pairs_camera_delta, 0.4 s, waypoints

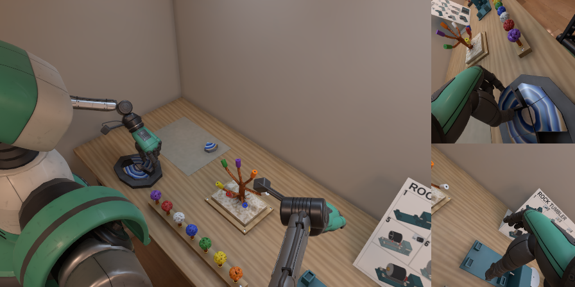R 210 205 731, 1 75 66, 70 -47 53, 96, tips 15 -12 123, 21 106 124, 4 106 125, -13 107 122, -28 104 102. L -245 73 1207, 3 76 65, -76 -40 51, 24, tips 15 -19 124, 15 -72 125, 7 -45 63, -10 -42 56, -22 -42 52. Base. Camera 1678, -1 -76 -66

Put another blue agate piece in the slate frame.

R: position x=+0 y=+0 z=+0 | L: position x=+0 y=+4 z=-2 rotation rx=-0.3 ry=+0.9 rz=+0.6 grip=-15 thumb thumb_x=+1 thumb_y=-12 thumb_z=-2 index index_x=+2 index_y=+11 index_z=-2 middle middle_x=+0 middle_y=+0 middle_z=+0 ring ring_x=+0 ring_y=-1 ring_z=-1 little little_x=+1 little_y=+1 little_z=+1 | base forward=+0 left=+0 turn_left=+0.0
